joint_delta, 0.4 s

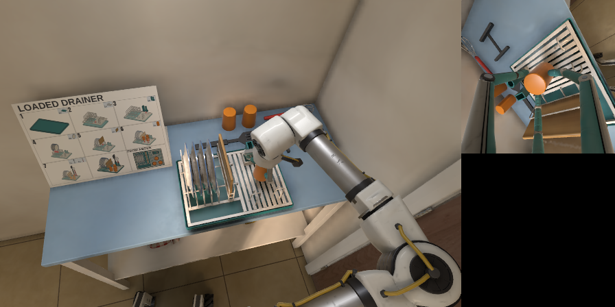R joints 130 69 -122 107 -94 77 86, 554 -361 127, 32 -10 -94, -60 75 -28, 49, tips 0 -30 199, 26 16 200, -28 16 199. Torso joints 305. Base. Camera 100 -231 899, 54 -2 -84, 4 -100 5

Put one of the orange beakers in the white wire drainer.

R462504492508471463516485t500510498i485493496m514492496 B500500500
